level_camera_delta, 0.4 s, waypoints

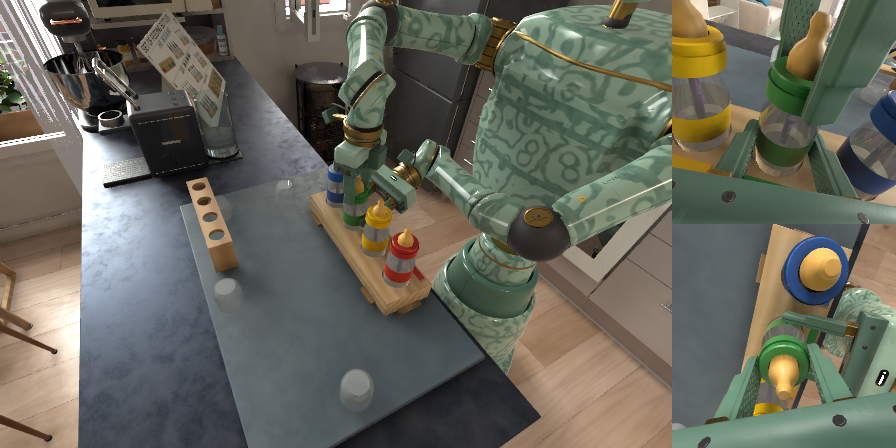R 57 433 549, 0 100 1, 56 0 83, 47. L 62 496 552, -79 34 -51, -54 0 84, 50. Base. Camera 572, 2 69 72, 100 -3 0

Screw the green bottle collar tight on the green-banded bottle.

R501502500499603500488 L500499500500500500489 B500500500
